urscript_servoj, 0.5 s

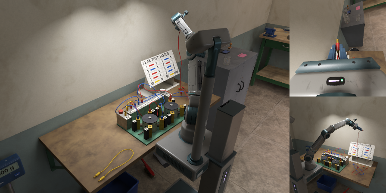R joints 52 35 38 44 -61 60 -114, 602 -497 601, 38 -78 -50, -92 -25 -32, 12. Torso joints 583. Base. Camera -557 998 1094, 62 -59 -52, -68 -73 1
servoj([0.9013, 0.6042, 0.6717, 0.7649, -1.0605, 1.0445, -1.9968])
rq_move(227)
set_torso([0.583])
set_base([0.000, 0.000, 0.0000])

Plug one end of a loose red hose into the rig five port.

servoj([0.8981, 0.5761, 0.6711, 0.7337, -1.0848, 0.9937, -2.1327])
rq_move(255)
set_base([0.000, 0.000, 0.0002])
